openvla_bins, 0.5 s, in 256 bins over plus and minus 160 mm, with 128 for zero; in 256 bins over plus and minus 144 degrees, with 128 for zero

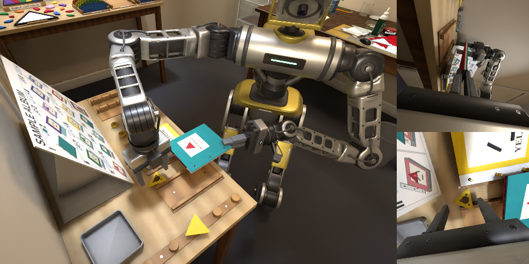R -126 114 641, 0 69 73, 75 -48 45, 67. L 83 36 699, -95 20 -25, 4 -71 -70, 7. Base. Camera 582, 4 -71 -70

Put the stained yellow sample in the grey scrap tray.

127 145 144 128 128 128 156 128 128 128 128 128 128 0 128 128 128
